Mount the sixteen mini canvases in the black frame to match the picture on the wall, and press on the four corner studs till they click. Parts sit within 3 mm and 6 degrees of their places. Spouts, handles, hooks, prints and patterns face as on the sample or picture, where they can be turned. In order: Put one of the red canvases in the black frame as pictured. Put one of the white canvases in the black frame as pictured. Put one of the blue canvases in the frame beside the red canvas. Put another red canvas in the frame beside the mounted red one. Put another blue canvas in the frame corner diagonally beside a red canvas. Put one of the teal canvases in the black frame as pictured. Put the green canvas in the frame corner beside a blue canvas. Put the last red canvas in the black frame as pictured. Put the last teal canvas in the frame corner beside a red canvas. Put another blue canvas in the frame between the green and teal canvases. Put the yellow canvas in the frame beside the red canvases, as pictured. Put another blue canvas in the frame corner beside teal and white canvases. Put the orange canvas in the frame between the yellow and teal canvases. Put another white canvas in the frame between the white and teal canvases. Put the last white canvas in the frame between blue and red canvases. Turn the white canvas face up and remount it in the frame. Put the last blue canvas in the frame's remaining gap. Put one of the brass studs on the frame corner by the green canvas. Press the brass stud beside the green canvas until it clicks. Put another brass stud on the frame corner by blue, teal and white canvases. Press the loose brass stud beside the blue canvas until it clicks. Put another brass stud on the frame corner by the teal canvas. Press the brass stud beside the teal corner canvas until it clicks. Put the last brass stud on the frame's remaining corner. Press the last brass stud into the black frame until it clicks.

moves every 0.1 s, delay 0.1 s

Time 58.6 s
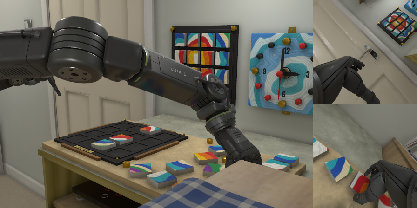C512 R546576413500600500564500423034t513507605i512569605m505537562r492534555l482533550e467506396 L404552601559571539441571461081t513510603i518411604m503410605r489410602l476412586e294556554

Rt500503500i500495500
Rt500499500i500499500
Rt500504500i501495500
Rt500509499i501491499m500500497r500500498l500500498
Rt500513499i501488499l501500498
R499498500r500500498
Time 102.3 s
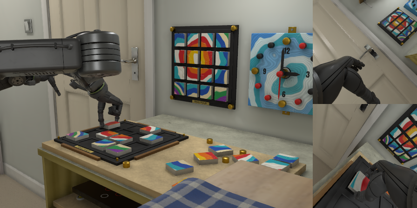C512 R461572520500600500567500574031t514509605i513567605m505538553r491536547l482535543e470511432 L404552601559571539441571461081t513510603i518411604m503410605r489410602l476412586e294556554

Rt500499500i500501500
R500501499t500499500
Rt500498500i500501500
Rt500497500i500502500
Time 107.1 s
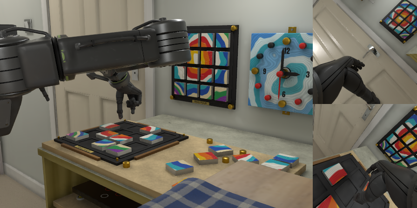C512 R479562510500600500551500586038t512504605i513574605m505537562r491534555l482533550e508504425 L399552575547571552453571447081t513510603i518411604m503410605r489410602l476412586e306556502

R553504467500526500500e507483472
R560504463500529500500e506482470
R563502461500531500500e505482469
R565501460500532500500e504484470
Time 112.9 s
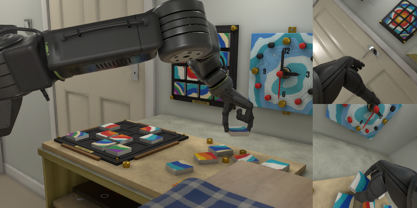C512 R552562472500600499599500514031t512509605i512566605m505538553r492534548l482534543e512498397 L399552575547571552452571447081t513510603i518411604m503410605r489410602l476412586e306556502

R441499543501453501500
R441499543501453501500
R442500543501453501500
R442500543501453501500r500501499e499498519
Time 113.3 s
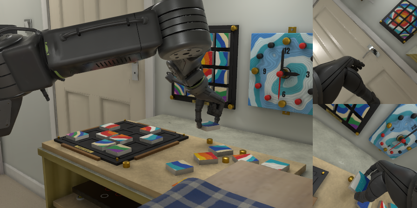C512 R533562486500600499579500561031t512509605i512566605m505538553r492535547l482535542e512497399 L399552575547571552452571448081t513510603i518411604m503410605r489410602l476412586e306556502

R442500543501453501500e498497524
R441500543501453500500
R441500543501453500500
R442500543501453501500
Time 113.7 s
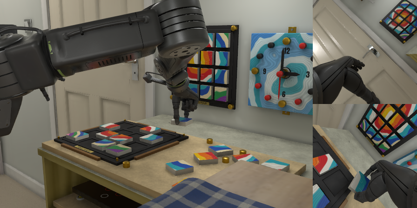C512 R515562499500600499540501592031t512509605i512566605m505538553r492536547l482535542e511496407 L399552575547571552453571447081t513510603i518411604m503410605r489410602l476412586e306556502

R442499543501453501500
R442499544501453501500
R442499544501453501500
R441499544501453501500e485528552
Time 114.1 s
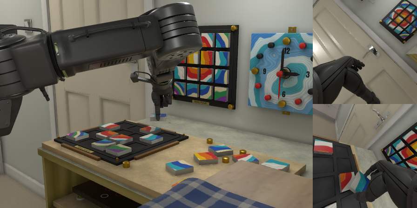C512 R497562513501600499490501599031t512509605i512566605m505538553r492536547l482535542e509501420 L399552575547571552452571447081t513510603i518411604m503410605r489410602l476412586e306556502

R442501542501454501500e479528557
R446504539502457502500e475528554
R453509534502462502500
R463515525501471501500
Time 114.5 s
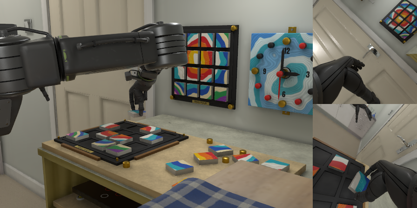C512 R480563526501600499444501583031t512509605i512566605m505538553r492536547l482535542e502509438 L399552575547571552453571447081t513510603i518411604m503410605r489410602l476412586e306556502

R474519517501480500500
R485516509501488500500
hold
hold
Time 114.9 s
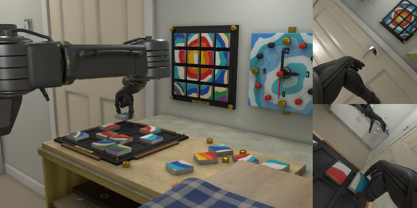C512 R472568532500600499427500568031t512509605i512566605m505538553r492536547l482535542e497515445 L399552575547571552453571447081t513510603i518411604m503410605r489410602l476412586e306556502

hold
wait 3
R500499498
R501499498
hold
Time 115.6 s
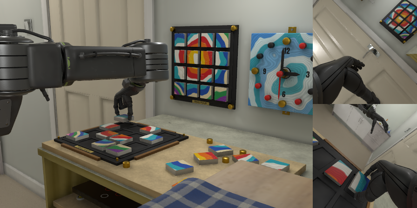C512 R471569532500600500426500568031t512509605i512566605m505538553r492536547l482535542e496515445 L399552575547571552453571447081t513510603i518411604m503410605r489410602l476412586e306556502

hold
R500499498
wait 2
R499506498500499500500
R499513498500498500500
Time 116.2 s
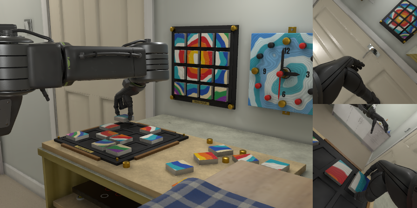C512 R472569532500600500426500568031t512509605i512566605m505538553r492536547l482535542e497515445 L399552575547571552453571447081t513510603i518411604m503410605r489410602l476412586e306556502

R499515499
R499512499t500510499i501490499
Rt500503500i500497500
R500503498t500499500i500501500
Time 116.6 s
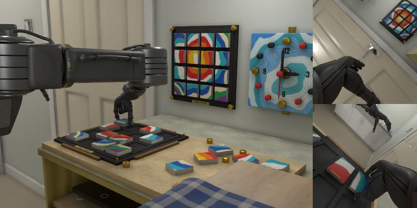C512 R471573532500600500425500566032t512508605i512567605m505538553r492536547l482535542e496518446 L399552575547571552453571447081t513510603i518411604m503410605r489410602l476412586e306556502

Rt500499500i500501500
Rt500498500i500502500
Rt500498500i500502500
Rt500497500i500503500
Rt500499500i500503500
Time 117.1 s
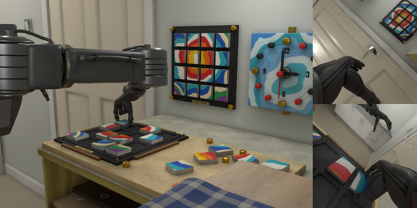C512 R471574532500600500425500566037t512504605i512570605m505538553r492536547l482535542e496519445 L399552575547571552453571447081t513510603i518411604m503410605r489410602l476412586e306556502

Rt500501500i500503500
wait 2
R500490499
R501481498
R506474493500501500500i500502500m500499503r500500501l500499501
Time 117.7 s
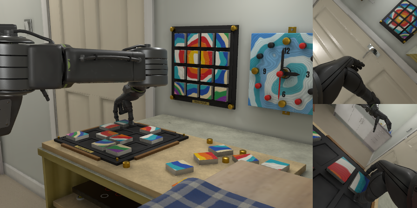C512 R471572532500600500425500566037t512506605i512572605m505538553r492536547l482535542e496517445 L399552575547571552453571447081t513510603i518411604m503410605r489410602l476412586e306556502

R514474485500503500500t500498500i500503500m500500505r500498505l500498504e512483485 Le501501501
R527478475500505500500m500500505r500499504l500499503e520483473
R538484465500507500500t500499500m500500505r500500504l501499505
R546489458500509500500m500499504r500499504l501500503
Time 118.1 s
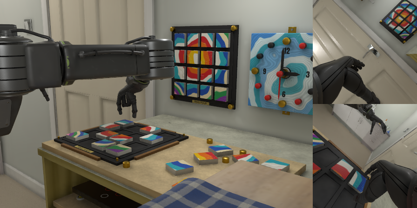C512 R478564526500600500428500570039t512504605i512575605m505537559r492535551l482534546e502512438 L399552575547571552453571447081t513510603i518411604m503410605r489410602l476412586e306556502

R551495453500509500500m500499503r500499504l500500502
R554497450500510500500m500500502l500500501e522498447
R555499449500510501500l500500501e518498447
R556499449500510501500
